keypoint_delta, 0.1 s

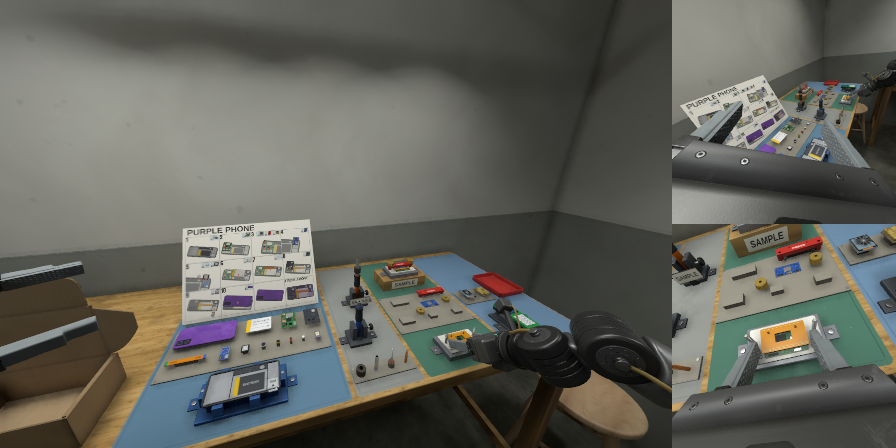R 342 472 463, -19 62 76, 97 0 24, 70. L -373 199 276, 64 7 77, 70 36 -62, 110. Base. Camera 509, 0 31 95, 100 0 0

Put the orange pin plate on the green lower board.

R500486501499500499499500499 L500500500
